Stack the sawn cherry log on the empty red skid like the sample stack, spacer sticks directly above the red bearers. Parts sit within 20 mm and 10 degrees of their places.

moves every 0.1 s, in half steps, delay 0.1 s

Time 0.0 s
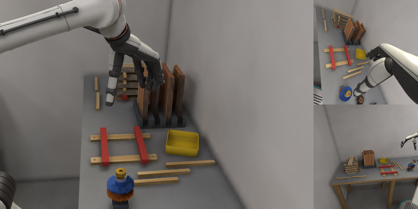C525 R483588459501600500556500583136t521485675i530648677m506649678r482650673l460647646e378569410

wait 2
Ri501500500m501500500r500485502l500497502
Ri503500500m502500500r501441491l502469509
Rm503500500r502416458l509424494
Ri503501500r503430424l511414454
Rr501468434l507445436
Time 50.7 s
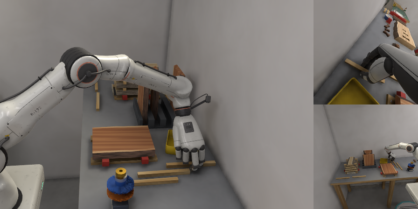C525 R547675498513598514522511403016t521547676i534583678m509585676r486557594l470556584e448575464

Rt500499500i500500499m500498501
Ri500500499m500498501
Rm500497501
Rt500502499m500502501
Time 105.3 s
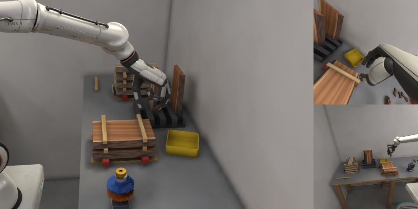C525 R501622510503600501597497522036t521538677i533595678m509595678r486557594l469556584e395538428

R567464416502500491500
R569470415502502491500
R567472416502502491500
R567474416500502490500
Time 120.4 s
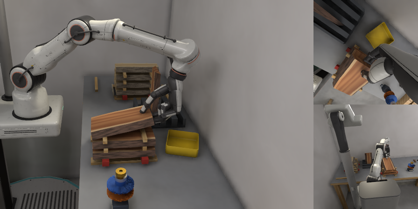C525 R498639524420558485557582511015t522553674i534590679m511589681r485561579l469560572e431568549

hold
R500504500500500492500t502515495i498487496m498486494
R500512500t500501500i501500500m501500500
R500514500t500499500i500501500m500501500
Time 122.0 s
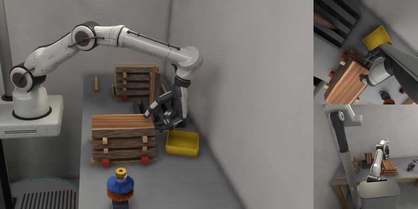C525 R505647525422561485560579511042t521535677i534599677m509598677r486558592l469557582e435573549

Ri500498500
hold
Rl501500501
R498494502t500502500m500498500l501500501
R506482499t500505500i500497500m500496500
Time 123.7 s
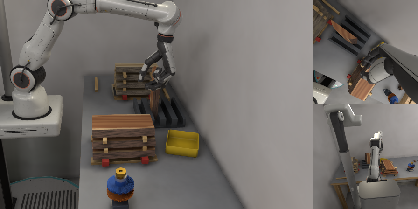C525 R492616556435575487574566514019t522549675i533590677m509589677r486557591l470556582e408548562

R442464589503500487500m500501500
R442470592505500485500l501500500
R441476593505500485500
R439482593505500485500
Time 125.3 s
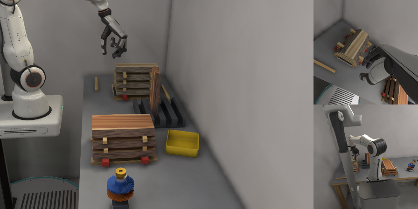C525 R443615638476597494595525519030t521541677i534592678m509592678r486557594l470556585e358538557

R442520591505500487500
R441522593505498487500
R440522591505498487500
R442526589505500487500
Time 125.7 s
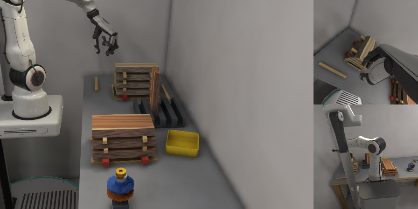C525 R431620659487599496597513520030t521541677i534592678m509592678r486557594l470556585e362537559

R449534583506500489500
R456550569504500491500
R466566550503500493500
R478578531503500495500
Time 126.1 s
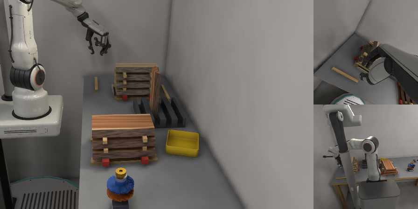C525 R420628677497600498598503520030t521541677i534592678m509592678r486557594l470556585e367537570

R489582515
R497582505
R502580498
R503582495
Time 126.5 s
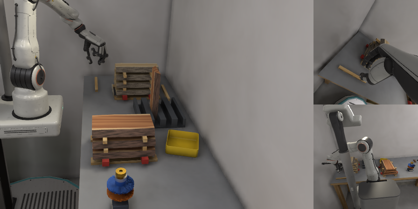C525 R417645683500600499598500520030t521541677i534592678m509592678r486557594l470556585e369538579

R503580495
R503564495
R503548495
R501526496
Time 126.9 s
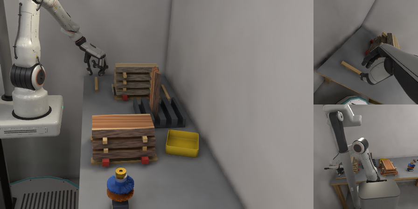C525 R417662682499600499598501520030t521541677i534592678m509592678r486557594l470556585e370540587

R502510498
R500500498
hold
hold
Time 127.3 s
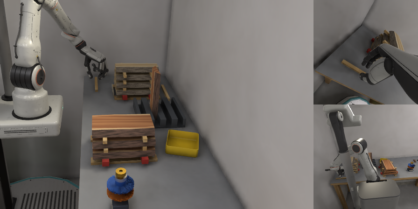C525 R417665682499600500598501520030t521541677i534592678m509592678r486557594l470556585e371540589

hold
R502498498
R503498497
hold
hold
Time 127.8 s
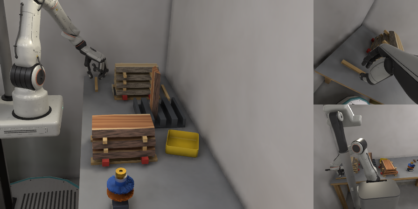C525 R417665682499600500598501520030t521541677i534592678m509592678r486557594l470556585e371540589

R500500498
R502512498
R503524497500500498500
R505532497
R503532497
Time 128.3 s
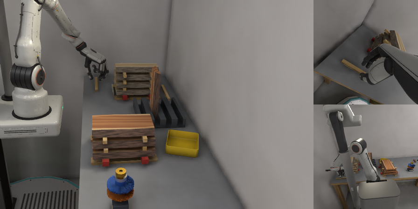C525 R418668682500600499598500520030t521541677i534592678m509592678r486557594l470556585e371541591

R503528497502500500500
R502520498
R500514498
R500514498
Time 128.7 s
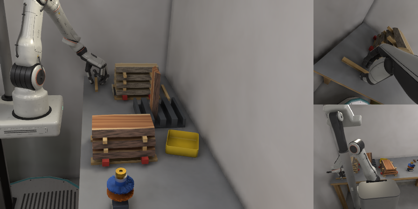C525 R418674682500600500598500520030t521541677i534592678m509592678r486557594l470556585e372542595

hold
hold
Rt501504500i500496500m500497500
Rt501506500i500494500m500495500
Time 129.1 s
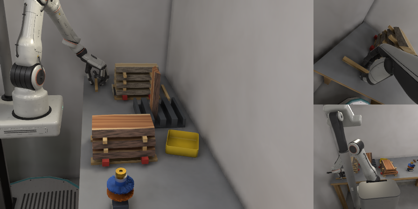C525 R418676682500600500598500520030t521541677i534592678m509592678r486557594l470556585e372543596

Rm500495500
Rt500507500i500494500m500495500
Rt500507500i500494500m500495500
Rt500508499i500494500m500495500
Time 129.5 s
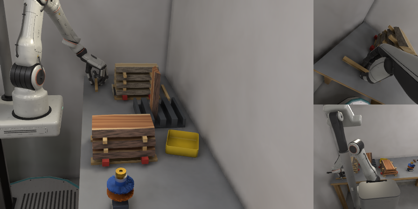C525 R418676682500600500598500520020t521544678i534584678m509586678r486557594l470556585e372543596

R501504496t500509499i500493500m500495500
Rt500504499i500498500m500495500
Rt501505499i499497499m500499500
Rt501509497i499496498m500498498r500500499l500500499
Rt501512497i499494498m500497498r500500496l500500496
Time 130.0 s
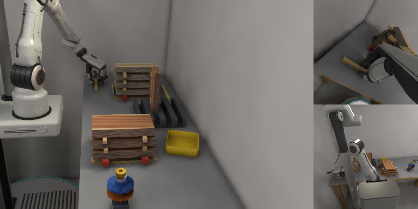C525 R418676682500600500598500520013t521547678i534580679m509581679r486557594l470556585e372542595

Rt501514496i499493498m500495498l501500496
R502502498r500500496l501501496
R502488498r500500496l501501496
R502468498r500500496
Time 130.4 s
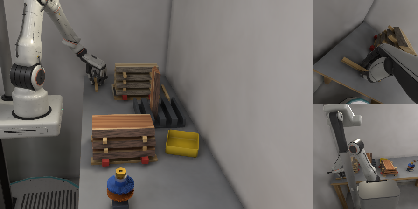C525 R418676682500600500598500520011t521548677i534580679m509581678r486557590l470556581e372543596

R500438498m499495497r500501496l500501497
R500416498r500501496l500501497
R500402498
R500394500r500501496l500501497
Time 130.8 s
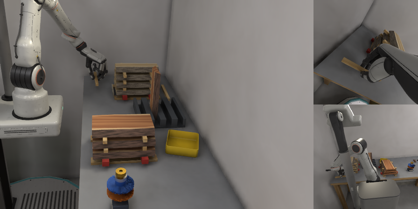C525 R418664682500600500598499520011t521548677i534580679m509581678r486558584l470558576e371540588

R498388500
R500390500
R502390498t502513497m500495498r499502498l500501499
R505390493
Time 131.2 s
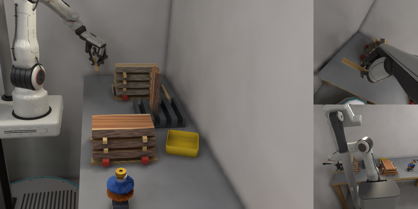C525 R418641682501600501598499520011t520548677i534580679m509581678r486558581l469559573e368538577

R518398478495500505500
R534414460492500510500
R555446441490500512500
R565472424487500515500
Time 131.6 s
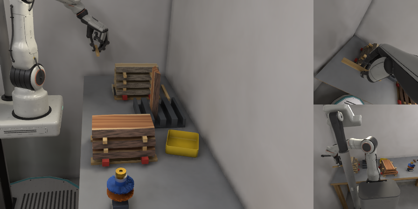C525 R422620677497600498598503520011t521548677i534580679m509582678r486560580l469560573e367537569

R568494418487500515500
R568502418489502515500
R565508412489502515500
R562508411491500514500
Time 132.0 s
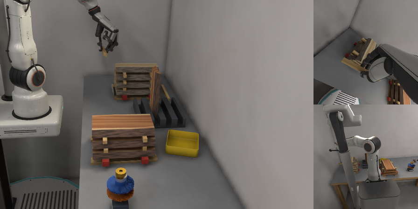C525 R435617660485598489597517519011t521548677i534580679m509582678r486560580l469560573e366537565

R555506406493498514500
R550506403497498513500
R548508399499498515500
R545508398501498514500
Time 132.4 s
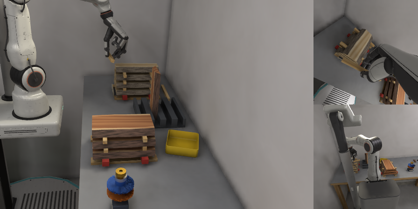C525 R447619640474595485594529519011t521548677i534580679m509582678r486560580l469560573e364537563

R541508397503498512500
R537508396504498507500
R532508395506498507500
R528508394508498507500
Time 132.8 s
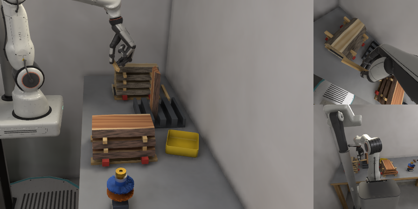C525 R455621618464593487590538521011t521548677i534580679m509582678r486560580l469560573e361537563

R525508392509498502500
R522508393508498500500
R517508392508500498500
R514508388509500494500
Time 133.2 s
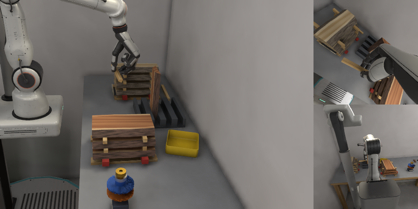C525 R461623595461592494588539526011t521548677i534580679m509582678r486560580l469560573e358537564

R509508392508500492500
R505508392508500490500
R501508391505500487500
R496508390505502485500t503512496i498493497r500502499
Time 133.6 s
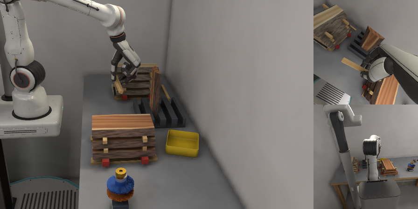C525 R463625572466594502590532528011t521548677i534580679m509582678r486560580l469560573e356538567

R492508391502502483500
R491508392500504482500
R485508393498504480500
R479508394496504480500
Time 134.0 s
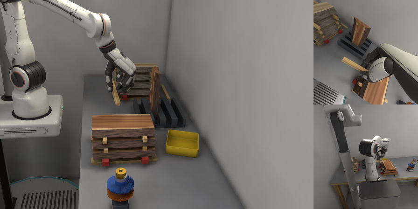C525 R463627548479598506594519528011t521548677i534580678m509582678r486561579l469560573e355538570

R475508395492506481500
R474510399490508482500
R476518411492506483500
R480526429493504487500
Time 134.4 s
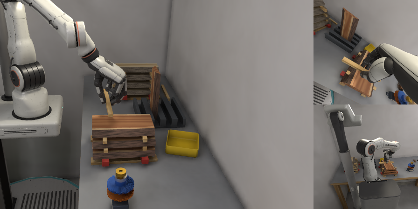C525 R459629525494600503597505523011t521548677i534580678m509581678r486561579l469560573e356538574

R489532457494504493500
R495530485
R500520500
hold
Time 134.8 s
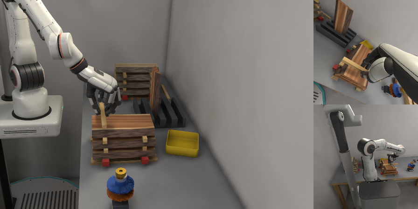C525 R456635515501600501598499520011t521548677i534580678m509581678r486561579l469560573e359538573

hold
hold
hold
R500500502
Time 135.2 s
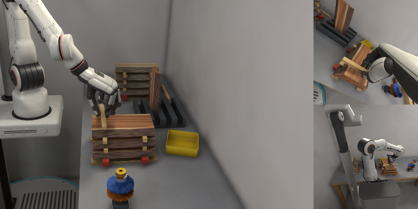C525 R456636515500600500598500520011t521548677i534580678m509581678r486561579l469560573e359538573

R501500504
hold
hold
hold
R500508502500502500500
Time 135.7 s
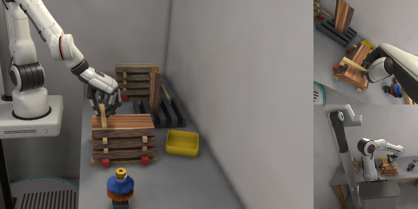C525 R456637516500600500598500520011t521548677i534580678m509581678r486561579l469560573e359538573

R503518503500504500500
R505522503500504500500
R504520501498504500500
R500518502
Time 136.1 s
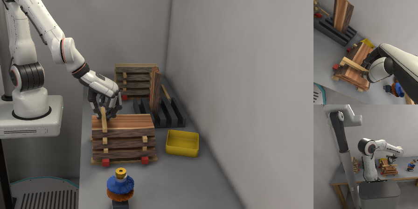C525 R457640516500600500598500518011t521548677i534580678m509581678r486561579l469560573e359538573

R500514500
R500506500
hold
hold
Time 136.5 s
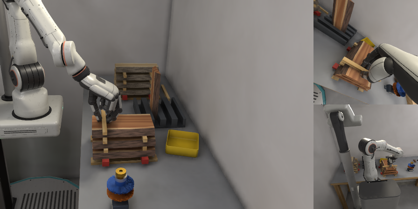C525 R457643516500600499599500517011t521548677i534580678m509581678r486561579l469560573e360538572

Rt501506499i499496499m500497499
Rt499500500i500499500m500499500
Rt500499500i500501500m500501500
Rt500499500i500502500m500502500
Rt501499500i500503500m500503500
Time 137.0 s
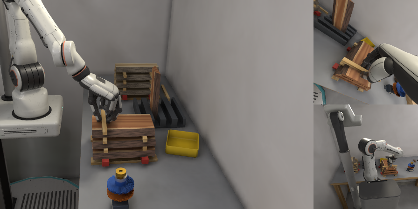C525 R457643516500600499599500517014t521546677i534581679m509582678r486561579l469560573e359538572

Rt500498500i500503500m500503500
Rt500496500i500507500m500505500r500498505l501497503
Rt500498500l500498504
Rr500497510l501497508
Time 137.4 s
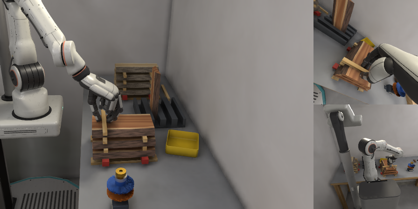C525 R457643516500600499599500517020t521544677i534585679m509586678r486561580l469559573e359538572

Rr500499506l500500505
Rt501501499i500500499r500500505l501500503
Rr500500503l501500502
Rr500500503l501500502
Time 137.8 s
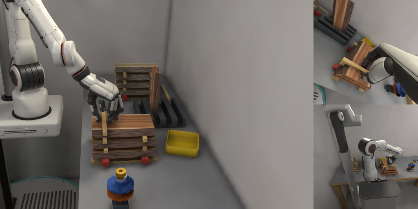C525 R457643516500600499599500517024t521544677i534589678m509589678r486558589l469557580e359538572

Rr500500503l500500502
Rr500499502l500500502
hold
Rr500499501
R500494500l501499501
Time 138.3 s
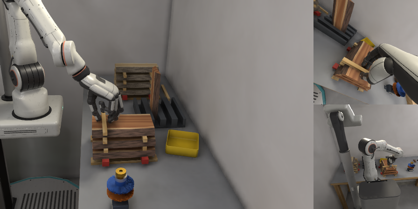C525 R457643516500600499599500517023t522544676i534589678m509589678r486557593l469556583e359538572

R500484500
R500472500
R500462500
R500462500
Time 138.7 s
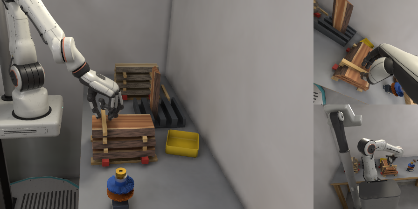C525 R457638516500600499599500517023t522544676i534589678m509589678r486557594l470555584e358538573

R498470500
R500480500
hold
hold
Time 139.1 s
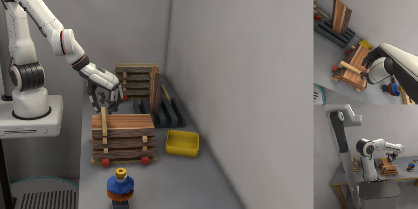C525 R457633516500600499599500517023t522544676i534589678m509589678r486557594l470555584e357538575

hold
Rt506502501i501506502m500501500
Rt538517496i503532502m500517505r500499507l500500502
Rt564544479i504573490m500562505r497513549l500499519
Rt563567456i503594468m498602486r490573576l490530557
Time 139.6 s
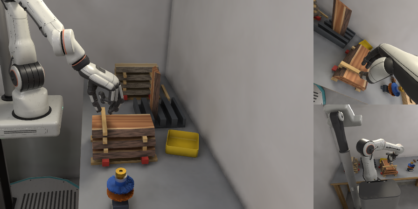C525 R457633516500600499599500517027t534548677i535599680m509593680r486557595l470555585e357538575

Rt529577440i500573464m497596471r489636543l475590553
Rt492564447i499535476m497566461r492625500l469615514
Rt485535470i500513488m498526478r499569474l481585480
R498498500t491510493i501503497m499507493r501516488l496532479
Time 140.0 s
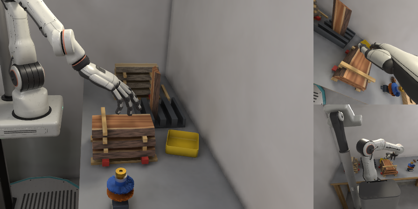C525 R457633516500600500599500517046t594633616i537695646m507706657r475680660l446638646e357538575

Rt496495509i502492508m500471519r501490507l501504495
Rt491483520i503480517m500392526r504429525l505468519
Rt478475523i502463526m501350472r509369489l518407513
Rt467473517i502470519m502384421r509378433l525388466
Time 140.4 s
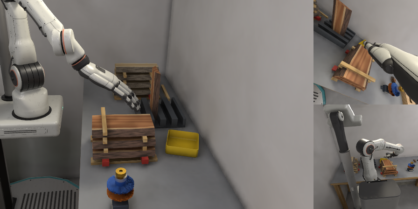C525 R457633516500600499599500517031t582642613i539693648m506695663r476688654l442669626e357538575

Rt474485508i501483509m501453421r509436414l518422433
Rt487492502i500492504r502489445l510476443
Rt497496501m500500491l504500481
Rm500500497l502502494
